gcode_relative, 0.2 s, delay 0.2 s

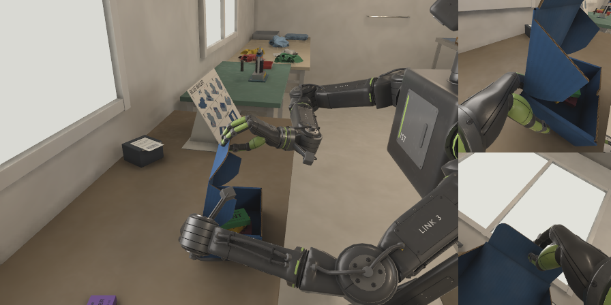R 545 -2 1072, 88 19 -43, 41 14 90, 0, tips 16 39 123, 21 56 124, 4 52 125, -13 50 122, -28 53 109. L 567 107 864, -38 -48 -79, -78 62 0, 96, tips 15 12 123, 20 -106 124, 4 -106 126, -13 -107 122, -28 -105 102. Base. Camera 460 771 1435, 9 -89 -44, -99 -10 0

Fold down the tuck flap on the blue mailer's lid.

T1 G91 G1 X-3.8 Y-0.5 Z-18.5 A-0.1 B-9.9 C-1.3 S0.0
T1 M100 (thumb) -0.8 -1.2 0.5
T1 M100 (middle) -0.2 -1.0 -0.4
T1 M100 (ring) 0.5 -1.9 -0.4
T2 G91 G1 X0.3 Y0.0 Z-0.3
T2 M100 (index) 0.8 1.1 0.3
